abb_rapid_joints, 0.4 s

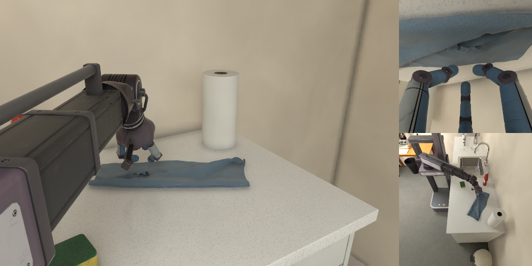R joints -56 120 117 0 -54 -59, 507 683 975, 33 49 -81, -48 83 30, 28, tips 0 -22 147, 19 11 147, -19 11 147. Torso joints 695. Camera 250 -27 1330, 48 80 -37, 86 -51 1
MoveAbsJ [-56.2,119.6,117.5,-0.1,-54.0,-58.7], vmax, fine, tool0;
g_MoveTo 28.4;
Set_thumb [0.0,-22.1,146.8];
Set_index [19.5,11.0,146.6];
Set_middle [-19.1,11.3,146.9];
Set_torso [694.5];

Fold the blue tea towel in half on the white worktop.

MoveAbsJ [-56.5,119.2,117.1,-0.1,-54.1,-58.5], vmax, fine, tool0;
g_MoveTo 28.5;
Set_thumb [0.0,-22.2,146.8];
Set_index [19.4,10.9,146.7];
Set_middle [-19.5,11.9,146.5];
